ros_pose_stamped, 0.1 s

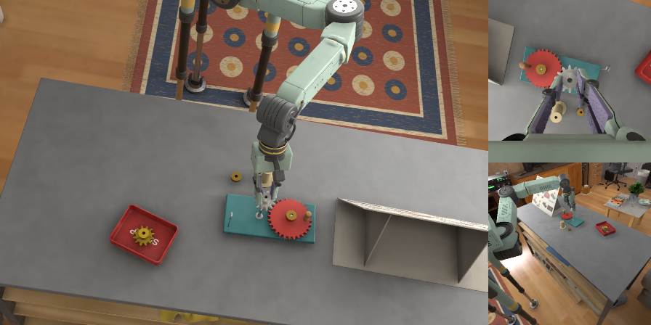R 778 242 144, 29 13 -95, 39 -92 0, 24. Base. Camera 1463 173 1461, -50 0 -87, -23 96 13
pose: {position: {x: 0.7778, y: 0.2421, z: 0.1445}, orientation: {x: -0.967, y: -0.198, z: -0.158, w: 0.033}}
gripper: {position: 0.0240}
base: {forward: 0.0000, left: 0.0000, turn_left: 0.000}

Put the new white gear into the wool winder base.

pose: {position: {x: 0.7778, y: 0.2421, z: 0.1145}, orientation: {x: -0.967, y: -0.198, z: -0.158, w: 0.032}}
gripper: {position: 0.0144}
base: {forward: -0.0001, left: -0.0001, turn_left: 0.000}
